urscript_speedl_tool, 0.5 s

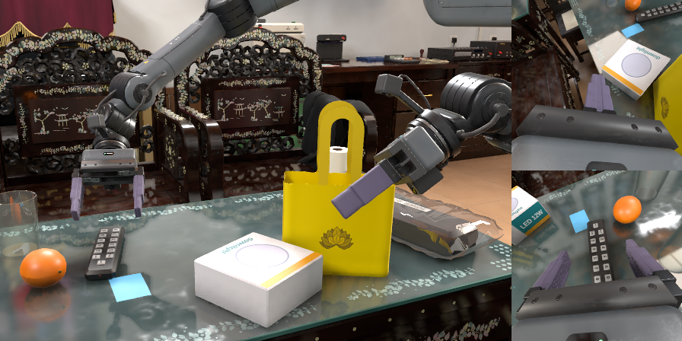R -258 315 849, 13 56 -82, -99 0 -15, 94. L 113 219 610, -79 58 -18, 5 35 94, 0. Base. Camera 386, 0 28 96, 100 0 0

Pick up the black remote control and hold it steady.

speedl(in_tool([-0.038, 0.000, 0.103, 0.01, 0.00, -0.01]), a=5) # right
rq_move(76) # right
speedl(in_tool([0.000, 0.000, 0.000, 0.00, 0.00, 0.00]), a=5) # left
rq_move(254) # left
set_base([0.000, 0.000, 0.000])
